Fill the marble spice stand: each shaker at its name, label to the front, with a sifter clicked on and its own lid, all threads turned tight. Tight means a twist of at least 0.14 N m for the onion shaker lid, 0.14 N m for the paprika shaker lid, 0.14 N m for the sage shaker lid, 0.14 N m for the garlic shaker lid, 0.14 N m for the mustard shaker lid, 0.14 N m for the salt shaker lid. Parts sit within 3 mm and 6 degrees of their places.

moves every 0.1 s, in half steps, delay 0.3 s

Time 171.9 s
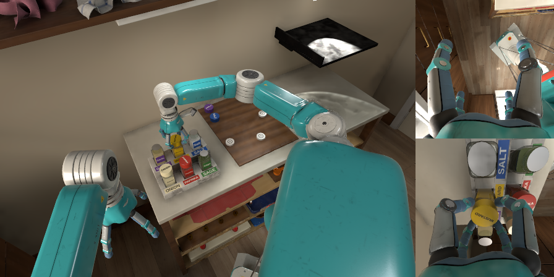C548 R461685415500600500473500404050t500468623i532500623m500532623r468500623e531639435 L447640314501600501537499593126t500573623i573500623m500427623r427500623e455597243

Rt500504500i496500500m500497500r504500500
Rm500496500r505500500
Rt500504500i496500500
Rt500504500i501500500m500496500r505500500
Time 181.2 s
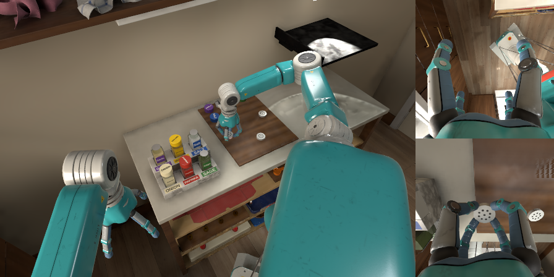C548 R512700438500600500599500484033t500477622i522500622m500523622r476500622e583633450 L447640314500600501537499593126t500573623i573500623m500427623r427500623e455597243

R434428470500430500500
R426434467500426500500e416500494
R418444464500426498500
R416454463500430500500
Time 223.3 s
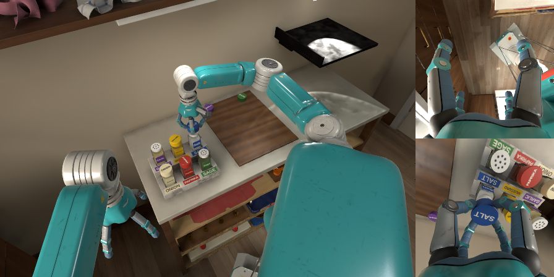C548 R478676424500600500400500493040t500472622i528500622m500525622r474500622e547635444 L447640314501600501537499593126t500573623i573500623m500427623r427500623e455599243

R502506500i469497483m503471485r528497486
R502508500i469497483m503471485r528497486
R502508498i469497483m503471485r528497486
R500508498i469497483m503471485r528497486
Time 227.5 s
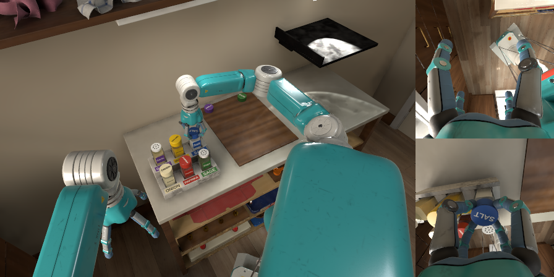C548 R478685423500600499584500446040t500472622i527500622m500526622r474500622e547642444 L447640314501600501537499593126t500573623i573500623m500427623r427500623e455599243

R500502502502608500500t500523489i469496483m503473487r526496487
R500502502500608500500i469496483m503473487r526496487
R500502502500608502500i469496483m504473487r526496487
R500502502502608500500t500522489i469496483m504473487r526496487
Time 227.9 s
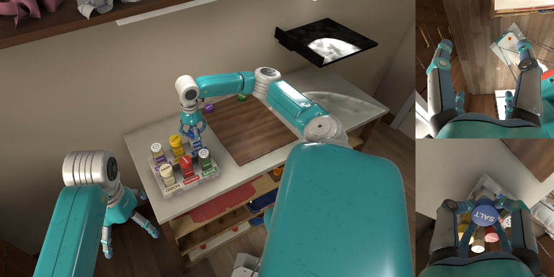C548 R478685424500600500512500401040t500472622i527500622m500526622r474500622e547644443 L447640314501600501537499593126t500573623i573500623m500427623r427500623e455599243

R500502502502610500500i469496483m504473487r526496487
R500502502502600500500t500516493i477498489m502480492r519498492
R502502502500560500500t500505498i493499498m501494498r506499498
R502502500500522500500t500499500i501500500m500501500r499500500
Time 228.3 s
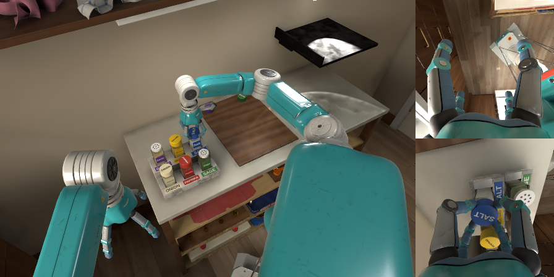C548 R478685424500600500437500422040t500472622i528500622m500526622r474500622e546645443 L447640314500600501537499593126t500573623i573500623m500427623r427500623e455599243

Rt500498500i502500500m500502500r498500500
Rt500498500m500502500r498500500
hold
R502498500500494500500
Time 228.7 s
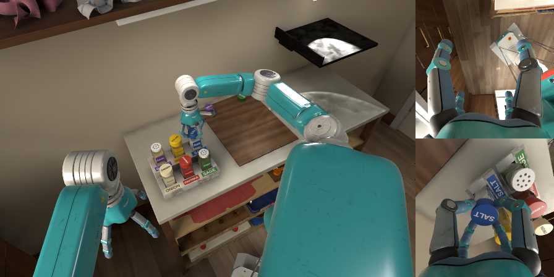C548 R478685424500600500419500441043t500470622i529500622m500527623r473500622e546646443 L447640314501600501537499593126t500573623i573500623m500427623r427500623e455599243

R502496500500466500500
R502496500500438500500t500501500
R502496500500426500500
R504498501500424500500
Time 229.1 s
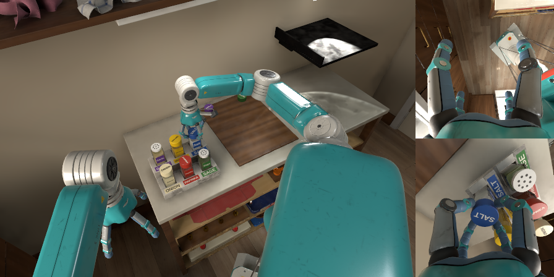C548 R478685424500600500426500433046t500469622i531500622m500528623r471500622e546646443 L447640314501600501537499593126t500573623i573500623m500427623r427500623e455599243

R504498501500422500500t500501500
R502496500500430500500
R502496498500458500500
hold
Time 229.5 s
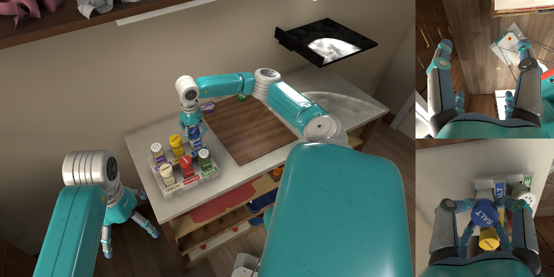C548 R478686424500600500465500406045t500470622i531500622m500529623r471500622e547645444 L447640314501600501537499593126t500573623i573500623m500427623r427500623e455599243

hold
R502498500500500500500t500503501i497500501m500501501r503500501
hold
Rt500504501i496500501r504500501
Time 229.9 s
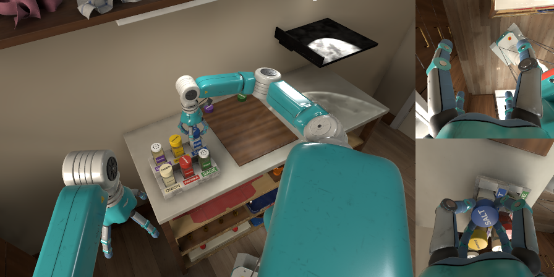C548 R478685424500600500491500400045t500471623i530500623m500530623r472500623e547644444 L447640314501600501537499593126t500573623i573500623m500427623r427500623e455599243

Rt500504499i494500498m500492498r507500498
Rt500512495i481500492m500479492r519500491
Rt500520490i471500485m500469485r530500484
R500496498500502500500t500521489i469500483m500469483r531500482
R500496498500508500500r530500484
R502496500500516500500m500469484r529500484
R502496500500528500500t500519491
R502496500500538500500
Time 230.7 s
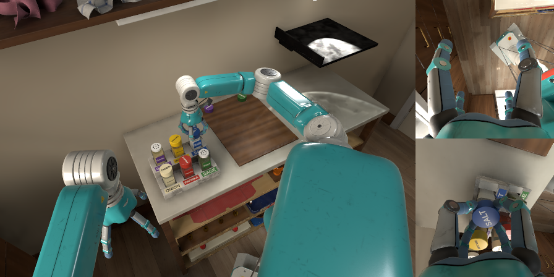C548 R478686424500600500490500400040t500475622i528500623m500528623r475500622e547644444 L447640314501600501537499593126t500573623i573500623m500427623r427500623e455599243

R502496498502542500500
R502496498502542500500
R502496500500542502500
R502496500500542502500
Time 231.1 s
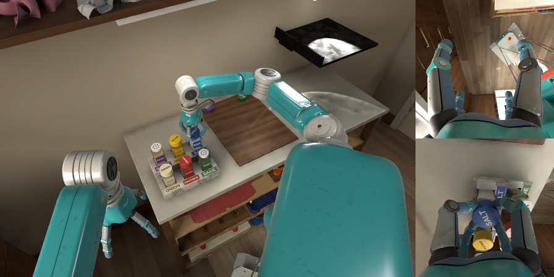C548 R478686424500600500472500404040t500475622i528500623m500528623r475500622e547645444 L447640314501600501537499593126t500573623i573500623m500427623r427500623e455599243

R502496500500542500500
R500496498502540500500
R500496498502532500500
R502496500500496500500
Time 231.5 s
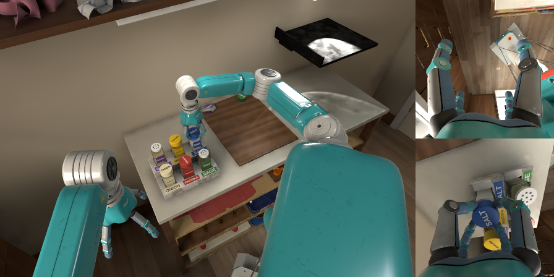C548 R478686424500600500443500418040t500475622i528500622m500528623r475500622e547645444 L447640314501600501537499593126t500573623i573500623m500427623r427500623e455599243

hold
hold
hold
hold
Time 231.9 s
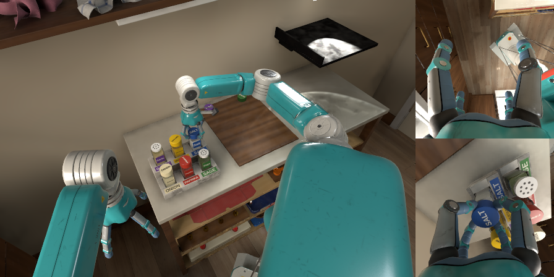C548 R478686424500600500431500428040t500474622i528500622m500528623r475500622e547645443 L447640314501600501537499593126t500573623i573500623m500427623r427500623e455599243

Rt500516493i475500489m501475489r524500489
Rt500506498i490500497m500490497r510500497
Rt500499500i501500500m500501500r499500500
Rt500498500i502500500m500502500r498500500
R502498498t500497500i503500500m500503500r497500500
hold
Ri501500500m500501500
Ri499500500
R502496500t500497500i501500500m500502500r496500500
R502482500t500496500i502500500
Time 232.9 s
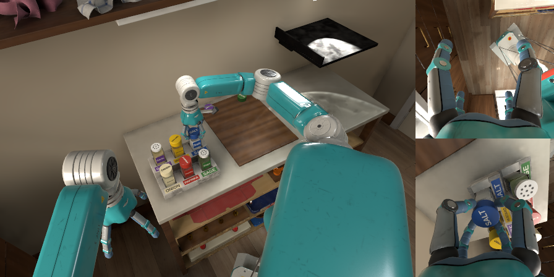C548 R478686424500600500433500426047t500471623i532500623m500531623r471500623e547645444 L447640314501600501537499593126t500573623i573500623m500427623r427500623e455599243

R502464500i503500500m500503500r496500500e498474502
R509448505t500496500i504500500m500503500r496500500e509452507
R522440515500500502500e523448511
R544452533500502502500e544462517
R562472547500504500500
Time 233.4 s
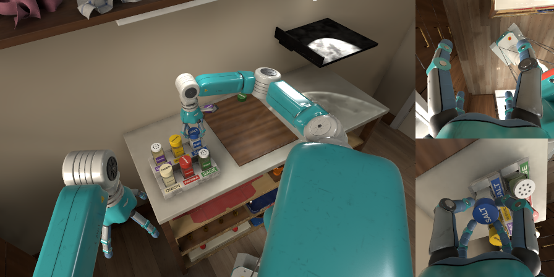C548 R478682424500600500433500426052t500467623i533500623m500533623r468500623e547643444 L447640314501600501537499593126t500573623i573500623m500427623r427500623e455599243

R580496562500504500500
R592510572500504500500
R600524579500506500500
R602530580500506500500
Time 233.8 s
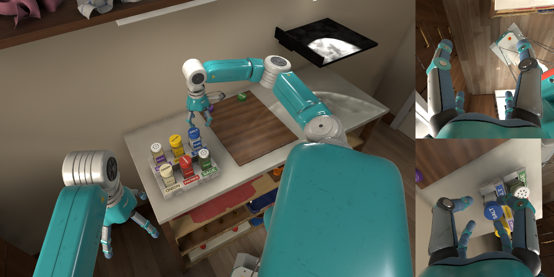C548 R488673433500600500432500427057t500465623i536500623m500535623r465500623e561633448 L447640314501600501537499593126t500573623i573500623m500427623r427500623e455599243

R602532580500506500500
R599534581500506500500
R599534581500506500500
R601534582500506498500
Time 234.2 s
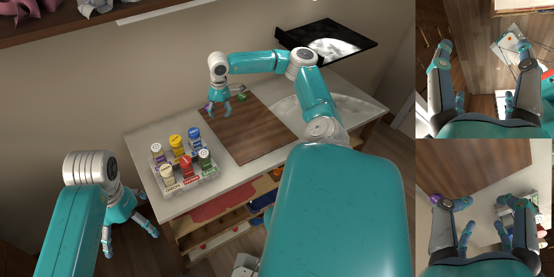C548 R509679450499600500429500430057t500465623i536500623m500535623r465500623e585627449 L447640314501600501537499593126t500573623i573500623m500427623r427500623e455599243

R602534580500506498500
R600534579500506500500
R599534581500506500500
R599534581500506500500
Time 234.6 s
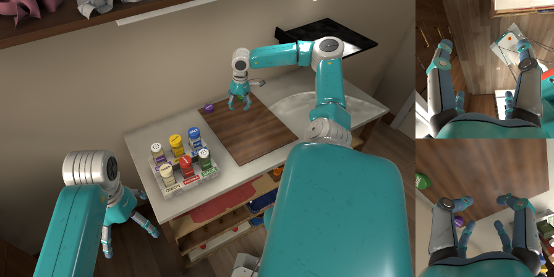C548 R528686465500600500426500432057t500465623i536500623m500535623r465500623e597619445 L447640314501600501537499593126t500573623i573500623m500427623r427500623e455599243

R596532579500506500500
R591530572
R578526562502502500500
R561520549
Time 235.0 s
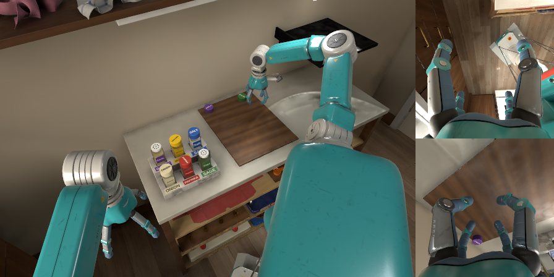C548 R549695483500600500423500436057t500465623i536500623m500535623r465500623e602613442 L447640314501600501537499593126t500573623i573500623m500427623r427500623e455599243

R542512532500502500500
R524508518
R513504508
hold
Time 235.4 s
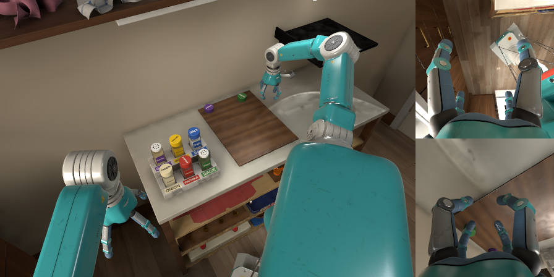C548 R566701497499600500422500438057t500465623i536500623m500535623r465500623e603615442 L447640314501600501537499593126t500573623i573500623m500427623r427500623e455599243

R502498500
hold
hold
hold
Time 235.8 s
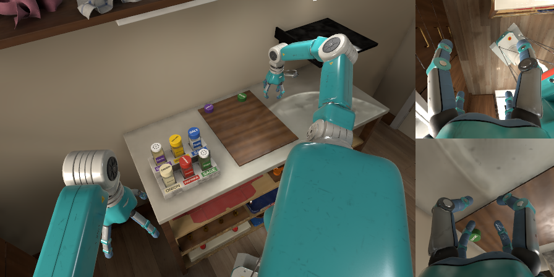C548 R569702500500600500421500438057t500465623i536500623m500535623r465500623e602617443 L447640314501600501537499593126t500573623i573500623m500427623r427500623e455599243

hold
B503500504
B513500516
B524501533
R492498501 L492502499 B528501541
B523501536
B512502517
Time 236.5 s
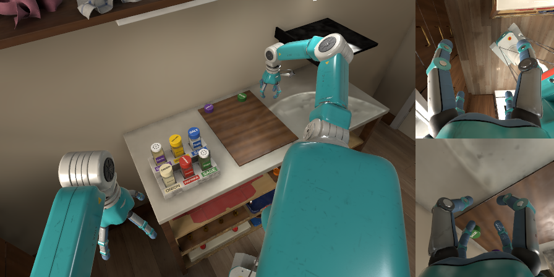C548 R557702501499600500424499435057t500465623i536500623m500535623r465500623e592617446 L442639311500600501533499594126t500573623i573500623m500427623r427500623e452599241

R511496499 L510494501
hold
L502496501
hold
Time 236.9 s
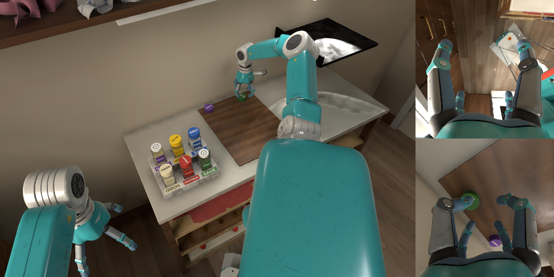C548 R537702504500600500429500430057t500465623i536500623m500535623r465500623e576617451 L436640305501600501526499596126t500573623i573500623m500427623r427500623e451599236

hold
hold
hold
hold
